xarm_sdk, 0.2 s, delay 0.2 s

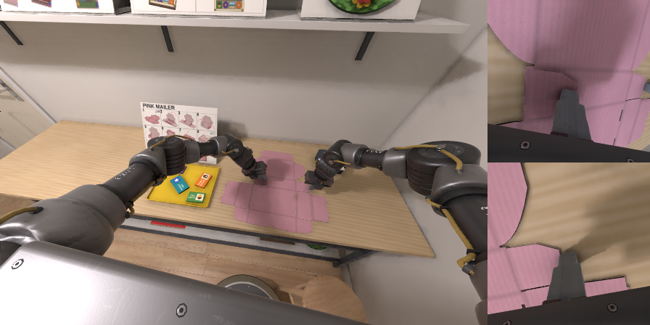R 623 -230 14, 17 0 -98, 0 -100 0, 0. L 623 11 26, 15 -52 -84, -9 -85 52, 0. Base. Head 11 49. Camera 127 15 701, 65 13 -75, 19 -98 0
right.set_servo_cartesian([623.4, -229.6, 13.8, 180.0, -10.0, -0.2])
right.set_gripper_position(0)
left.set_servo_cartesian([622.8, 10.8, 25.6, 148.4, -9.9, -0.2])
left.set_gripper_position(0)
base.move(0.0, 0.0, 0.0)
head.move(11.2, 48.7)

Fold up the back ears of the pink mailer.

right.set_servo_cartesian([623.7, -225.3, 24.9, 180.0, -10.0, -0.2])
right.set_gripper_position(10)
left.set_servo_cartesian([622.1, 9.6, 18.4, 148.4, -10.0, 0.0])
left.set_gripper_position(3)
base.move(-0.1, 0.0, 0.0)
